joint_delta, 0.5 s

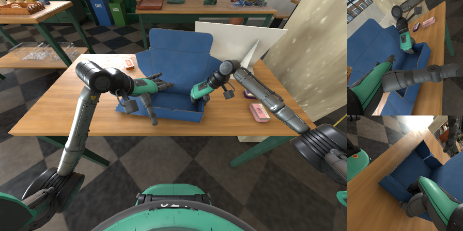R joints 54 36 -46 91 74 -81 -52, 520 -127 822, 8 -16 -98, 3 99 -16, 1, tips 17 33 123, 17 50 122, 6 46 63, -10 44 57, -22 42 51. L joints 26 21 -18 131 -141 94 172, 439 82 921, 11 -1 -99, -66 74 -8, 96, tips 118 6 49, 17 -152 83, 4 -152 101, -21 -142 98, -37 -137 57. Torso joints 223. Base. Head 0 46. Camera 143 0 1263, 58 0 -81, 0 -100 0

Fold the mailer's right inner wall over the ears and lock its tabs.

R498501501500501503499499t506540477i504481490m500499500r500500499l501501500 L500500500499501500499404t415419549i512540537m501613466r511605462l514600507 B500500500
